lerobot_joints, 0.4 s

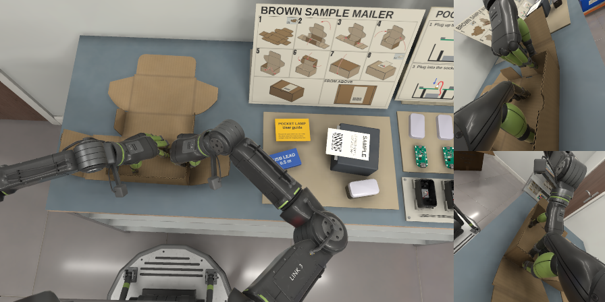R joints 50 43 -58 100 87 -68 -43, 434 -115 55, 0 0 -100, 5 100 0, 0, tips 16 42 124, 17 54 125, 6 45 62, -10 44 55, -22 42 50. L joints 61 31 -84 101 53 -50 18, 449 -4 16, 1 -1 -100, -54 84 -1, 83, tips 15 3 125, 21 -95 127, 4 -95 125, -12 -100 122, -28 -99 105. Torso joints 416. Base. Camera 163 -228 1014, 31 1 -95, 2 -100 0
{"right_j1.pos": 50.0, "right_j2.pos": 42.9, "right_j3.pos": -58.2, "right_j4.pos": 100.3, "right_j5.pos": 86.7, "right_j6.pos": -68.4, "right_j7.pos": -42.9, "right_grip.pos": 0, "right_thumb_x.pos": 16.5, "right_thumb_y.pos": 42.2, "right_thumb_z.pos": 124.2, "right_index_x.pos": 17.2, "right_index_y.pos": 54.1, "right_index_z.pos": 125.1, "right_middle_x.pos": 6.4, "right_middle_y.pos": 44.8, "right_middle_z.pos": 62.5, "right_ring_x.pos": -10.3, "right_ring_y.pos": 43.5, "right_ring_z.pos": 55.4, "right_little_x.pos": -22.2, "right_little_y.pos": 41.9, "right_little_z.pos": 50.4, "left_j1.pos": 61.1, "left_j2.pos": 30.5, "left_j3.pos": -84.2, "left_j4.pos": 101.4, "left_j5.pos": 52.8, "left_j6.pos": -49.6, "left_j7.pos": 17.7, "left_grip.pos": 87, "left_thumb_x.pos": 15.0, "left_thumb_y.pos": 3.2, "left_thumb_z.pos": 124.8, "left_index_x.pos": 20.9, "left_index_y.pos": -94.7, "left_index_z.pos": 127.3, "left_middle_x.pos": 4.0, "left_middle_y.pos": -95.5, "left_middle_z.pos": 124.9, "left_ring_x.pos": -12.2, "left_ring_y.pos": -99.6, "left_ring_z.pos": 121.5, "left_little_x.pos": -28.0, "left_little_y.pos": -99.0, "left_little_z.pos": 105.2, "t1.pos": 416.1, "forward.pos": 0.0, "left.pos": 0.0, "turn_left.pos": 0.0}

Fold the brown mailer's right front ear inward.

{"right_j1.pos": 50.0, "right_j2.pos": 42.9, "right_j3.pos": -58.2, "right_j4.pos": 100.0, "right_j5.pos": 86.4, "right_j6.pos": -68.2, "right_j7.pos": -43.1, "right_grip.pos": 0, "right_thumb_x.pos": 16.6, "right_thumb_y.pos": 37.1, "right_thumb_z.pos": 124.5, "right_index_x.pos": 16.7, "right_index_y.pos": 58.7, "right_index_z.pos": 125.4, "right_middle_x.pos": 6.4, "right_middle_y.pos": 44.8, "right_middle_z.pos": 62.3, "right_ring_x.pos": -10.5, "right_ring_y.pos": 42.9, "right_ring_z.pos": 55.7, "right_little_x.pos": -21.7, "right_little_y.pos": 42.0, "right_little_z.pos": 50.3, "left_j1.pos": 59.9, "left_j2.pos": 30.9, "left_j3.pos": -84.6, "left_j4.pos": 100.9, "left_j5.pos": 52.0, "left_j6.pos": -47.9, "left_j7.pos": 17.3, "left_grip.pos": 71, "left_thumb_x.pos": 14.9, "left_thumb_y.pos": -3.7, "left_thumb_z.pos": 125.9, "left_index_x.pos": 21.0, "left_index_y.pos": -97.9, "left_index_z.pos": 126.3, "left_middle_x.pos": 4.0, "left_middle_y.pos": -96.5, "left_middle_z.pos": 125.9, "left_ring_x.pos": -12.2, "left_ring_y.pos": -99.8, "left_ring_z.pos": 121.5, "left_little_x.pos": -27.3, "left_little_y.pos": -99.3, "left_little_z.pos": 104.9, "t1.pos": 415.7, "forward.pos": 0.1, "left.pos": -0.1, "turn_left.pos": 0.0}
